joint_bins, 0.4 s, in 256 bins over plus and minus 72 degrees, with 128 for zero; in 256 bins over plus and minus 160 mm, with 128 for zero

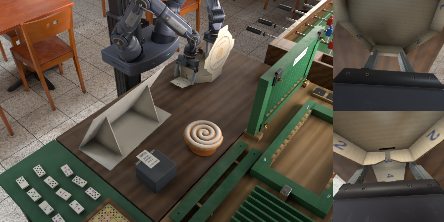R joints -22 40 -3 98 -38 62 -47, 466 -141 29, 1 -30 -96, 100 1 0, 104. L joints -12 32 6 99 -26 58 -57, 462 120 63, 0 -1 -100, -100 -2 0, 50. Torso joints 418. Base. Camera 1296 -1232 1046, -49 55 -68, 75 66 0

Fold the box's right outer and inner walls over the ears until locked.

134 122 131 129 132 126 121 241 128 128 128 128 128 128 128 117 128 128 128 128
